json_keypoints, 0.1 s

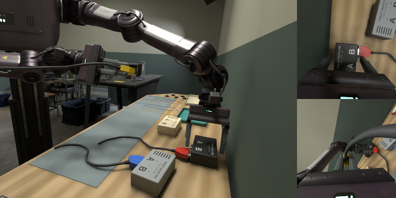R 479 266 256, 65 76 -8, 23 -30 -93, 15. L 641 460 42, 16 -20 -97, -79 -62 0, 88. Camera 938 61 299, -82 52 -25, 53 85 5
{"right": {"points": [400.7, 174.9, 265.6, 474.4, 270.9, 272.4, 482.6, 260.6, 239.9]}, "left": {"points": [621.0, 484.1, 158.0, 597.9, 426.2, 42.0, 683.1, 493.2, 42.3]}}

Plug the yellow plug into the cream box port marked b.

{"right": {"points": [400.6, 174.7, 265.9, 476.1, 268.5, 265.6, 480.8, 262.6, 247.1]}, "left": {"points": [619.8, 484.0, 158.2, 596.6, 426.1, 42.3, 681.8, 493.1, 42.4]}}
